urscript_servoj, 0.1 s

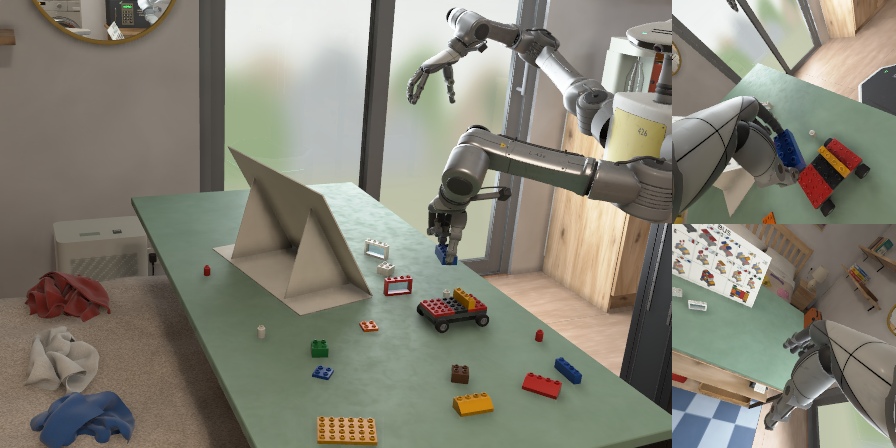R joints 67 110 -48 108 -80 68 -158, 496 -443 334, 0 0 -100, 100 0 0, 104, tips 9 -10 133, 25 112 135, 6 113 135, -11 113 131. L joints 75 56 -59 73 121 -81 -65, 697 250 152, 0 0 -100, 10 99 0, 37, tips 13 -15 134, 16 -88 135, 7 -48 68, -11 -46 60. Torso joints 640. Base. Camera 1294 1652 749, -23 -91 -34, -97 22 6
servoj([1.1697, 1.9185, -0.8341, 1.8793, -1.3905, 1.1909, -2.7575]) # right
rq_move(0) # right
set_thumb([0.009, -0.010, 0.133]) # right
set_index([0.025, 0.112, 0.135]) # right
set_middle([0.006, 0.113, 0.135]) # right
set_ring([-0.011, 0.113, 0.131]) # right
servoj([1.3054, 0.9821, -1.0358, 1.2750, 2.1119, -1.4114, -1.1336]) # left
rq_move(164) # left
set_thumb([0.013, -0.015, 0.134]) # left
set_index([0.016, -0.088, 0.135]) # left
set_middle([0.007, -0.048, 0.068]) # left
set_ring([-0.011, -0.046, 0.060]) # left
set_torso([0.640])
set_base([0.000, 0.000, 0.0000])

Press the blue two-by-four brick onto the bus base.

servoj([1.3039, 0.9833, -1.0363, 1.2774, 2.1103, -1.4071, -1.1302]) # left
rq_move(202) # left
set_thumb([0.013, -0.049, 0.126]) # left
set_index([0.020, -0.053, 0.127]) # left
set_base([0.000, 0.000, -0.0001])
